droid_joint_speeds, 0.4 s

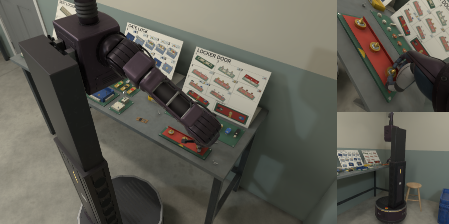R joints 26 63 -87 88 -20 -5 78, 339 -275 824, 0 1 -100, 81 58 0, 14, tips 14 21 91, 15 57 92, 6 38 53, -8 35 47, -18 34 43. Torso joints 855. Base. Camera -311 -772 1803, 49 54 -68, 74 -67 0

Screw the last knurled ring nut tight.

[-0.59, -0.17, 0.64, 0.34, 0.17, -1.22, 0.58, 1.00, 0.000, 0.000, 0.000, 0.000, 0.000, 0.000, 0.000, 0.000, 0.000, 0.000, 0.000, 0.000, 0.000, 0.000, 0.000, 0.000, 0.000, 0.000, 0.000]
